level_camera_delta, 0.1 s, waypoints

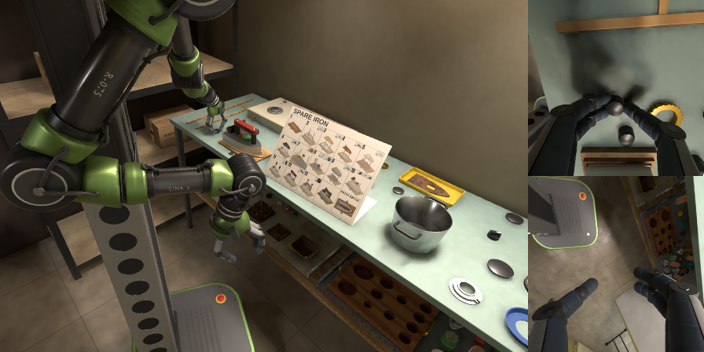R -21 623 536, 29 95 11, 89 -31 34, 49, tips 0 -34 146, 12 32 147, -12 32 147. L -201 758 1432, 0 100 0, 79 0 62, 16, tips 0 18 145, 12 -15 146, -12 -16 147. Base. Camera 775, 3 59 81, 100 -4 0

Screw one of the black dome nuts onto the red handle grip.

R500500500500500500501t500500500i500500500m500500500 L500500500499500500486t500494498i500504499m500505498 B500499500
